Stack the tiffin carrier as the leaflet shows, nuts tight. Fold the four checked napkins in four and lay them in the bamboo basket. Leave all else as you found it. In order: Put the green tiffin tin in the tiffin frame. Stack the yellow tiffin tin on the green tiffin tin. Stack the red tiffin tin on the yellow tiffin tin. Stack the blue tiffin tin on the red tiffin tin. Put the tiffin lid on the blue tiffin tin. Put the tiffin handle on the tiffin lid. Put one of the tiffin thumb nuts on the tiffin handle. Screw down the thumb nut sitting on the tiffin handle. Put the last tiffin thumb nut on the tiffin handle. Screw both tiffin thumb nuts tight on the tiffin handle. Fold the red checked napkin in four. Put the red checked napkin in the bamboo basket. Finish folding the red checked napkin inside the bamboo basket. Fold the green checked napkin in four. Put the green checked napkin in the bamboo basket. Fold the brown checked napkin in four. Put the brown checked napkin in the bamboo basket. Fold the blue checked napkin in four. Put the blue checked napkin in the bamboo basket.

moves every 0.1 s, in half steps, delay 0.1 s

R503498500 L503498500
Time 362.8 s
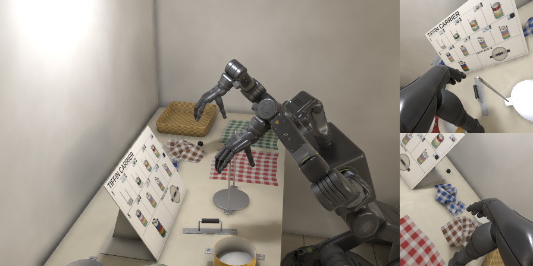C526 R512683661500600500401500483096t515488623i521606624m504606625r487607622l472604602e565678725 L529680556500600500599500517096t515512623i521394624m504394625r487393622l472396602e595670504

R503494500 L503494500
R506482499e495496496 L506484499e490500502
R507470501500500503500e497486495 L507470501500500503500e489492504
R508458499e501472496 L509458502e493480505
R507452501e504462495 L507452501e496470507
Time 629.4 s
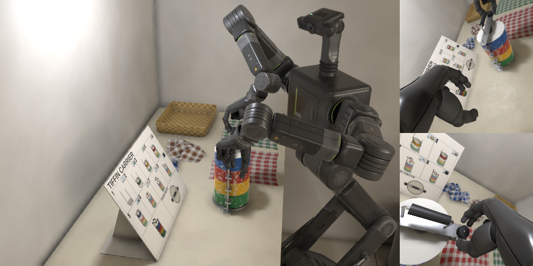C526 R533672607501600500405500531032t515523624i524570626m506571626r490540566l479539559e537583663 L525657511500600500547500412045t515483624i524424626m506423625r490460566l478461560e606631484

R503498503499406502500
R503498503500406500500
R500498503500406500500e482540607
R500498503500414500500
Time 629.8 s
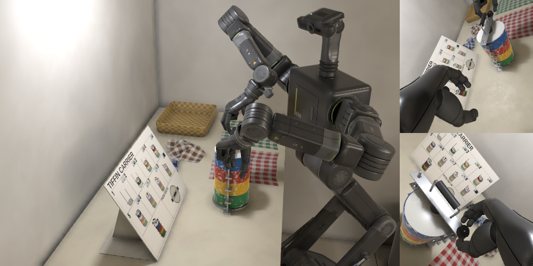C526 R533671607500600501405500468032t515523624i524570626m506571626r490540566l479539560e533589682 L525657511500600500547500412045t515483624i524424626m506423625r490460566l478461560e606631484

R500498503499432502500
R500498503499456502500
R500498503500480500500
hold
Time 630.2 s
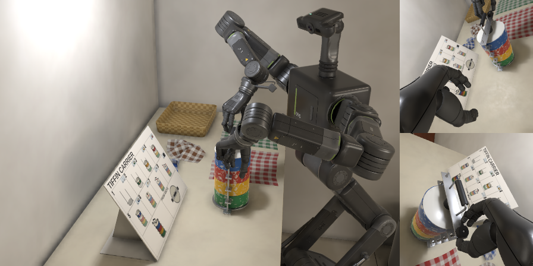C526 R533671607499600500422500438032t515523624i524570626m506571626r490540566l479539560e532595693 L525657511500600500547500412045t515483624i524424626m506423625r490460566l478461560e606631484

hold
hold
Rt500503500i500496500m500497500
Rt500505500i500494500m500495500
Rt500505500i500494500m500495500
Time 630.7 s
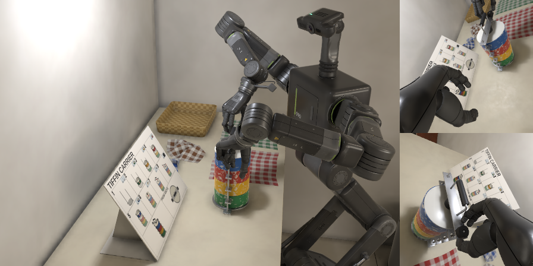C526 R533671607500600500422500438029t515524624i524569626m506569626r490540566l479539560e532595694 L525657511500600500547500412045t515483624i524424626m506423625r490460566l478461560e606631484

Rt500505500i500494500m500495500
Rt500499500i500494500m500495500
Rt500499500i500494500m500495500
Ri500499500m500494500
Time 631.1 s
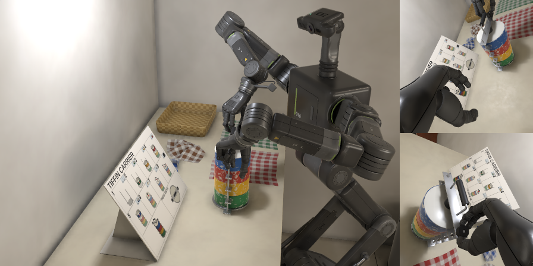C526 R533671607500600500421500438021t515527625i524562626m506563626r490540566l479539560e532595694 L525657511500600500547500412045t515483624i524424626m506423625r490460566l478461560e606631484

Rm500494500
Rt500506499i499495499m500499499
Rt501511498i499492498m500497498r500501498l500500498
Rt501516496i498491497m500495496r500500497l501500497
Rt501512497i499493497m500495497
Rt501511497r500500497l501501497
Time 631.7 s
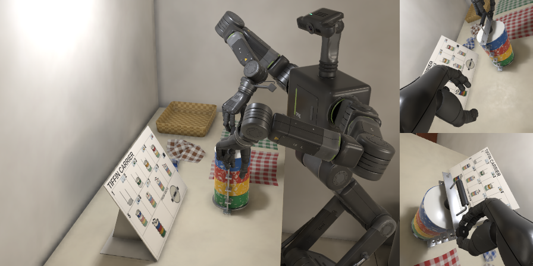C526 R533671607500600500421500438018t515528624i524561626m506561625r490540564l479539557e532595694 L525657511500600500547500412045t515483624i524424626m506423625r490460566l478461560e606631484

R502498504500512500500r500500497
R503498503500526500500m500495498l501500498
R502498501500542500500t501510498r500500497l500500498e506468451
R502498501500554500500
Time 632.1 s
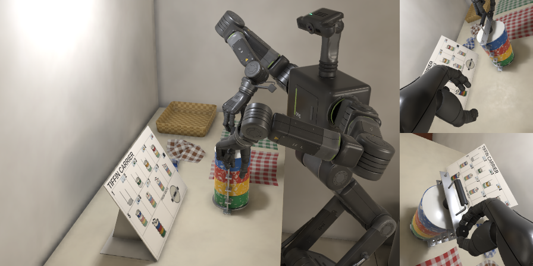C526 R533671607500600501415500447018t514528624i525561626m506561625r490540561l479540555e532592689 L525657511500600500547500412045t515483624i524424626m506423625r490460566l478461560e606631484

R500498503499562502500t503510498i498493498r500501497l500500498
R503498503499564502500
R503498503500564500500r500501498l500501498e517470426
R502498501500564500500
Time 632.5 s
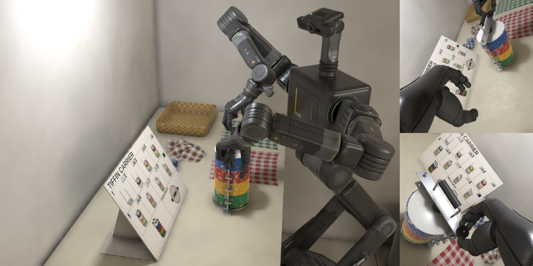C526 R533671607500600500401500485018t514528624i524561626m506561625r490541558l479540553e534586675 L525657511500600500547500412045t515483624i524424626m506423625r490460566l478461560e606631484

R500498503500564500500t503513497i498492498m500493498r500501499
R502498501500562500500t503514496i498491497m499493497l500501499
R502500501500562500500t504515496r500501499
R502500501500562500500r499501499
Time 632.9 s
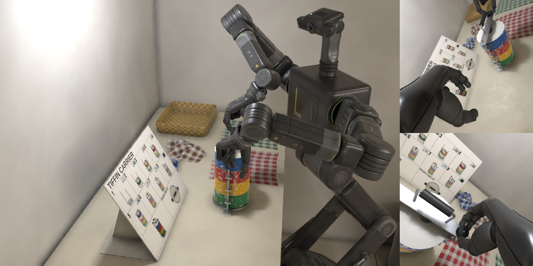C526 R533671607500600500404500528018t514528624i524560626m506561625r490542557l478541551e537584663 L525657511500600500547500412045t515483624i524423626m506423625r490460566l478461560e606631484

R502498501500564500500m500493497r499501499e512494450
R502498501500564500500
R502498501500564500500
R502500501500562500500
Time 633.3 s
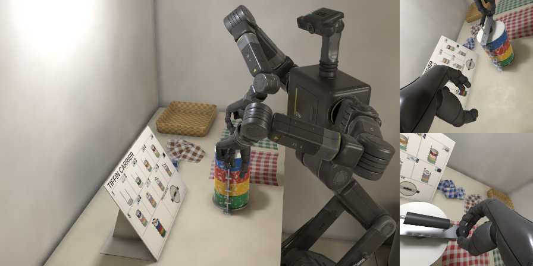C526 R533671607500600500425500566018t515528624i524560626m506561625r490543556l478542551e538583654 L525657511500600500547500412045t515483624i524424626m506423625r490460566l478461560e606631484

R499498502500562500500
R499498502500562500500
R500498500498552499500
R499500502498540499500e503502487
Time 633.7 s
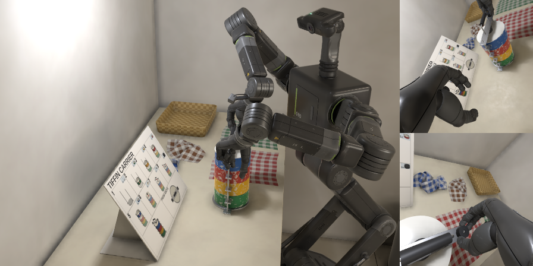C526 R534671607500600501458499591018t515528624i524560626m506561625r490543556l478542551e538585649 L525657511500600500547500412045t515483624i524424626m506423625r490460566l478461560e606631484

R499498502497522500500
hold
R500498500
hold
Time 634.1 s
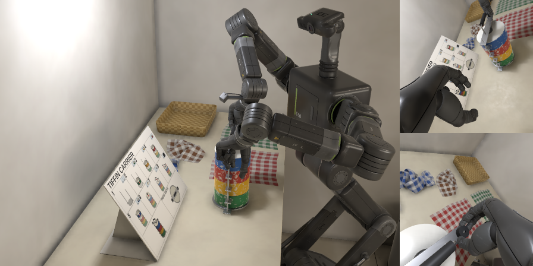C526 R534671607500600500470500596020t514527625i524561626m506562626r490543556l478542551e539584649 L525657511500600500547500412045t515483624i524424626m506423625r490460566l478461560e606631484

hold
Rt502507499i499495499m500496499
Rt500499500i500499500m500499500
Ri500501500m500501500
Rt500498500i500501500m500502500
Rt500498500i500502500
Rt500497500i500503500m500502500
Rt501495500i500509499m500507499r500500503l500499503
Rt501498500i500507499m500508499r500499504
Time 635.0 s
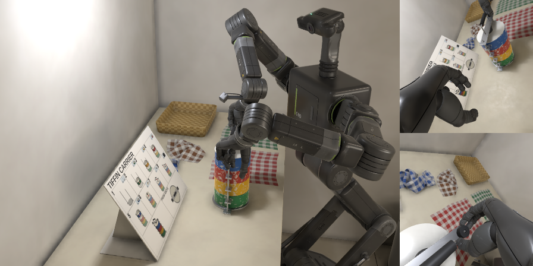C526 R533671607500600500470500595027t514524624i524566626m506566626r490543556l478541551e539584649 L525657510500600500547500412045t515483624i524423626m506423625r490460566l478461560e606631484

Rr500498507l501498506
Rm500502500l501500504
R502500504500490500500m500499500r500500504l500500503
R502498504500474500500r500500502l500500502
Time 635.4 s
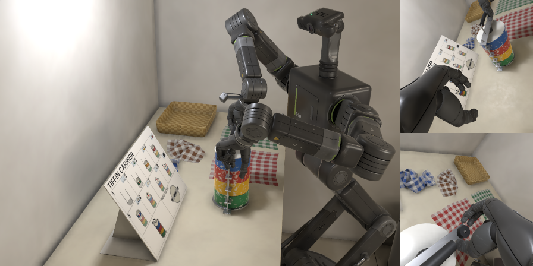C526 R533671607500600500468500595033t515523624i524571625m506571625r490541563l478540557e539584649 L525657511500600500547500412045t515483624i524424626m506423625r490460566l478461560e606631484

R502498504500450500500r500500502
R500498503500426500500
R500498503500410500500r500500502l501500501
R502498504500406500500
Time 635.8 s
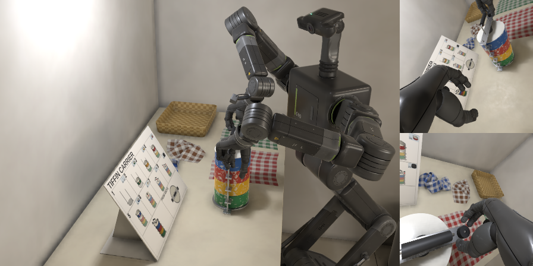C526 R533672607500600500430500572033t515523624i524571625m506570625r490541565l478540558e538583654 L525657511500600500547500412045t515483624i524424626m506423625r490460566l478461560e606631484

R503498503500406500500e494496557
R502498501500404500500l500499501
R502498501500404500500
R502498504500406500500e479520592
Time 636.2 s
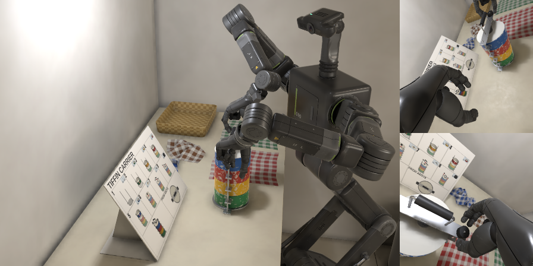C526 R533671607500600501400500507033t515523624i524571625m506570625r490541566l478539560e536584667 L525657511500600500547500412045t515483624i524424626m506423625r490460566l478461560e606631484

R502498504499406502500
R500498503497406500500
R500498503498416499500e486546599
R500498503500432500500
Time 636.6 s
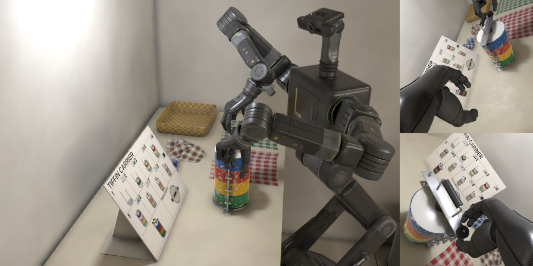C526 R533671607500600500411500455033t515523624i524571625m506570625r490541566l478539560e532592687 L525657511500600500547500412045t515483624i524424626m506423625r490460566l478461560e606631484

R500498503499456502500
R502500501500478500500
R502500501500494500500
hold
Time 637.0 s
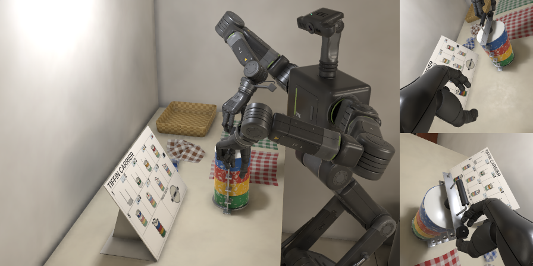C526 R533671607500600500422500438033t515523624i524571625m506570625r490541566l478539560e532595694 L525657511500600500547500412045t515483624i524424626m506423625r490460566l478461560e606631484

hold
Rt500503500i500498500m500498500
Rt500505500i500496500m500496500
Rt500505500i500496500
Rt500505500i500496500m500496500
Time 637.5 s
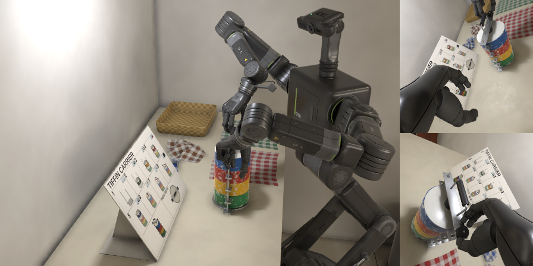C526 R533671607500600500422500438026t515526625i524567625m506567625r490541566l478539560e532595694 L525657511500600500547500412045t515483624i524424626m506423625r490460566l478461560e606631484

Rt500500499i500496500m500496500
R500498503t500499499i500496500m500496500
Rt500499500i500495500m500496500
Rt500499500i500495500m500496500
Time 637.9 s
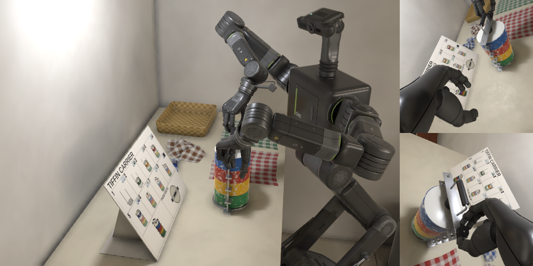C526 R533671607500600500422500438021t515526624i524562626m506562625r490541566l478539560e532595694 L525657511500600500547500412045t515483624i524424626m506423625r490460566l478461560e606631484

Ri499500500m500496500
Rm500496500
Rt500503500i499498500m500499500
Rt501508499i500494499m500498499r500500498l501501498
R502498504500502500500t501509498r500500497
R502498504500512500500t500507498m500497498l501501497
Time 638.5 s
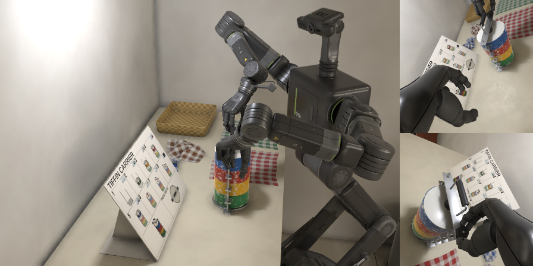C526 R533671607500600500422500438019t515527624i524561626m506560625r490541565l479539559e532595694 L525657511500600500547500412045t515483624i524424626m506423625r490460566l478461560e606631484

R503498503500524500500t500508498i499495498r500500497
R503498503500542500500t501509498i498494498m500496498r500500497l501500498
R502498501500554500500l500500498e509464435
R502498501500562500500r500500497l500500498
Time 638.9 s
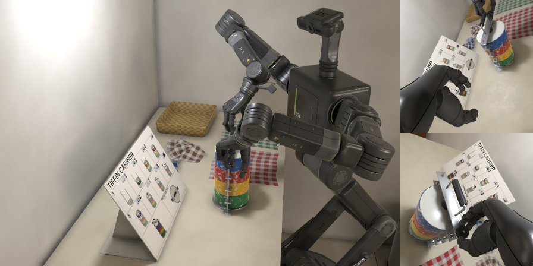C526 R533671607500600500411500455018t514528624i524561626m506560625r490541562l479540556e532591685 L525657511500600500547500412045t515483624i524424626m506423625r490460566l478461560e606631484

R502498501500564500500l500500498
R503498503500564500500e515472427
R500498503500564500500t503511498i499493498m500495498r500501497l500501498
R502498501500564500500t504512497i499492498m500494498l500501498
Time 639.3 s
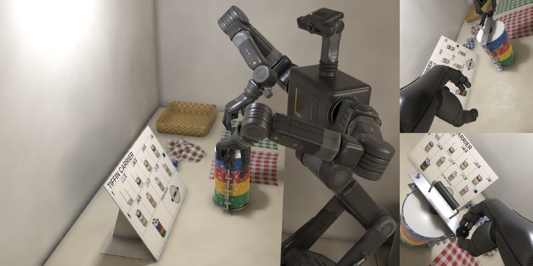C526 R533671607500600500400500496018t514528624i524561626m506560625r490540559l479540554e535585671 L525657511500600500547500412045t515483624i524424626m506423625r490460566l478461560e606631484

R502498501500562500500t504511498i499493498m500495498
R502498501500564500500t504512497i499492498r500501498l500501498
R502498501500564500500t504513496i498492497m500494497e514492445
R502498501500564500500r500501499
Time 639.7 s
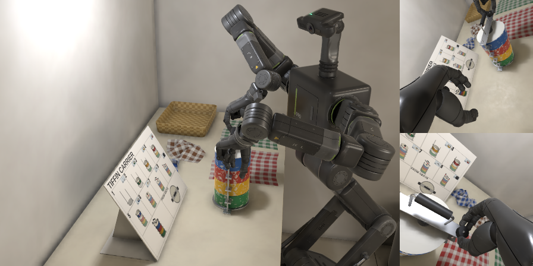C526 R533671607500600500408500538017t514528624i524561626m506560625r490542557l478541551e537583660 L525657511500600500547500412045t515483624i524424626m506423625r490460566l478461560e606631484

R500498500500562500500t504513497r500501499
R500500500500562500500
R500498500500564500500
R500498500498564499500
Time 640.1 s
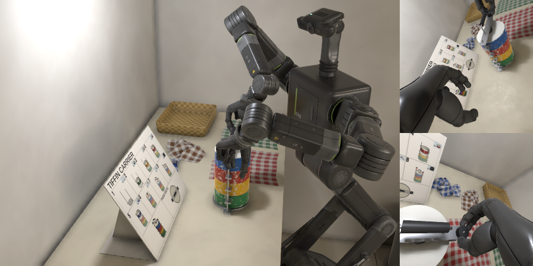C526 R534671607499600501432499573017t514528624i523561625m506560625r490543556l478542551e539584653 L525657511500600500547500412045t515483624i524424626m506423625r490460566l478461560e606631484

R499498502498562499500
R499500502498550499500
R499500502500538500500e504500483
R500498500500522500500
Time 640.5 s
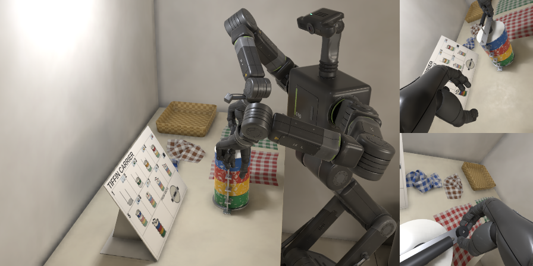C526 R534671607500600500464500593017t514528624i523561625m506560625r490543556l478542551e538585649 L525657511500600500547500412045t515483624i524424626m506423625r490460566l478461560e606631484

hold
Rt505513496i499491497m499495498
hold
hold
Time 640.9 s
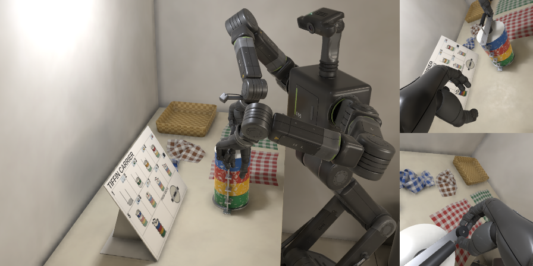C526 R534671607500600501470499595017t515528624i524561625m506560625r490543555l478542551e539584648 L525657511500600500547500412045t515483624i524424626m506423625r490460566l478461560e606631484

Rt502506499i499495499m500497499
Rt499500500i499500500m501500500
Rt499499500i499501500m501501500
Rt500498500i500501500m500502500
Rt500498500i500502500m500502500
Rt500497500i500502499m500502499
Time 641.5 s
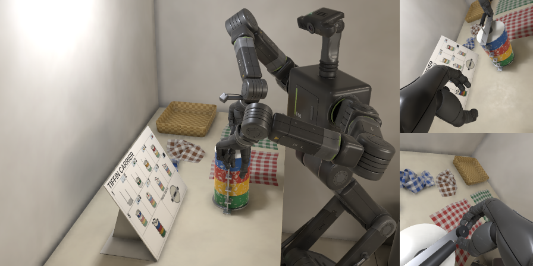C526 R534671607500600501470499595021t514527624i524564626m506563625r490543556l478542551e539584648 L525657511500600500547500412045t515483624i524424626m506423625r490460566l478461560e606631484

Rt500496500i500507499m500508499r500499504l500499503
Rm500508500
Rt501499500i500504500m500507500r500498507l501498506
Rm500502500r500499504l501499503
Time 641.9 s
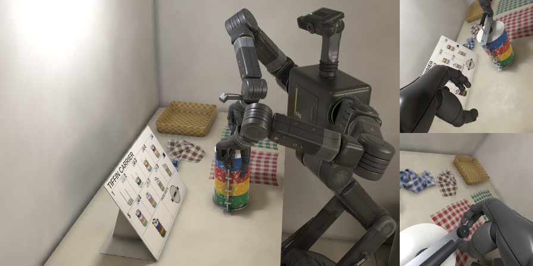C526 R533671607500600500470500595032t514523624i524570625m506570625r490542559l478541553e539585648 L525657510500600500547500412045t515483624i524424626m506423625r490460566l478461560e606631484

Rm500499500
R502500504r500500502l500500502
R502500504500490500500l500500503
R500500503500474500500r500500502l500500502
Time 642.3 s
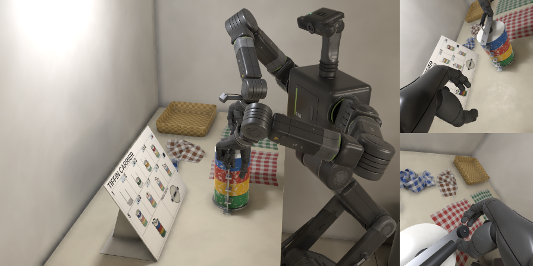C526 R533672607500600501468499595032t515523624i524570625m506570625r490541563l478540557e539585648 L525657511500600500547500412045t515483624i524424626m506423625r490460566l478461560e606631484

R502498501500450500500r500500502l500500502
R502498504500426500500
R502498504498412499500r500500502
R502498504497404500500e498490553
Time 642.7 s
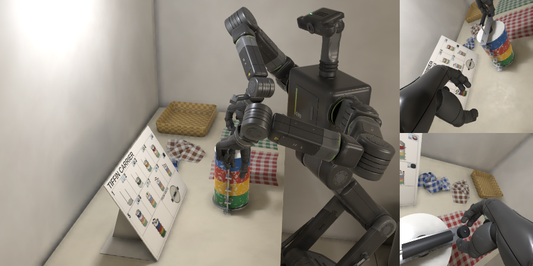C526 R533672607500600501430500572032t515523624i524570625m506570625r490541565l478540559e538583654 L525657510500600500547500412045t515483624i524424626m506423625r490460566l478461560e606631484

R500498503499406502500
R503498503500406500500
R502498501500404500500
R500498503500406500500e482520591
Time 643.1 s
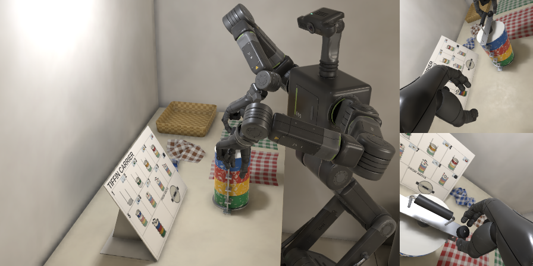C526 R533672607500600500401500515032t515523624i524570625m506570625r490541566l478540559e536584667 L525657511500600500547500412045t515483624i524423626m506423625r490460566l478461560e606631484

R500498503500406500500
R502498504500406500500
R502498504499416502500e484546598
R500498503497432500500
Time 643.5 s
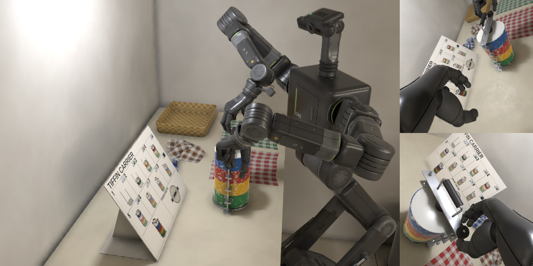C526 R533672607500600500411500455032t515523624i524570625m506570625r490541566l478540559e532591687 L525657511500600500547500412045t515483624i524424626m506423625r490460566l478461560e606631484

R500498503500454500500
hold
R502498501500494500500
hold
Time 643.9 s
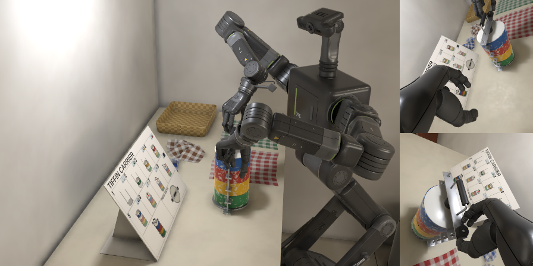C526 R533672607500600500422500438032t515523624i524570625m506570625r490541566l478540559e532595694 L525657511500600500547500412045t515483624i524424626m506423625r490460566l478461560e606631484

hold
Rt500502500i500498500m500498500
Rt500504500i500496500m500496500
Ri500496500
Rt500503500i500496500m500496500
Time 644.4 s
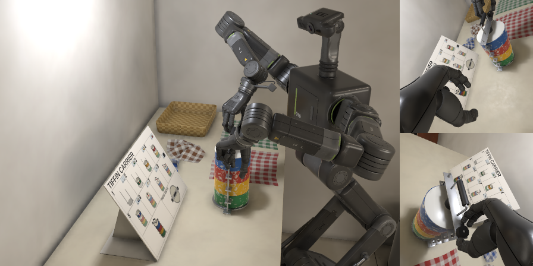C526 R533671607500600500422500438027t515526624i524568625m506568625r490541566l478540559e532595694 L525657511500600500547500412045t515483624i524424626m506423625r490460566l478461560e606631484

Rt500500501i500496500m500496500
Rt500498500i500496500m500496500
Ri500496500m500496500
Ri500495500m500496501
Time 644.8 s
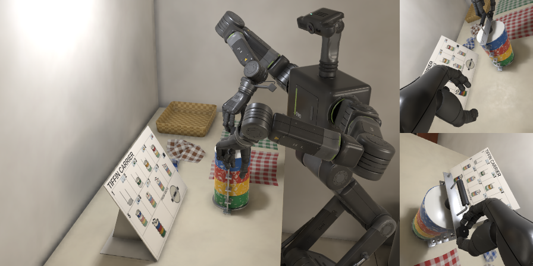C526 R533671607500600500422500438022t515525624i524562625m506563625r490541566l478540559e532595694 L525657511500600500547500412045t515483624i524424626m506423625r490460566l478461560e606631484

Ri500495500m500501500
Rt500502500i500499500m500500499
Rt501508499i499498499m500498499r500500498l501500499
Rt501509499m500496499r500500497l501500497
R502500504500502500500t500506499m500497500
R502500504500512500500t500506499i499496499m500497499r500500497
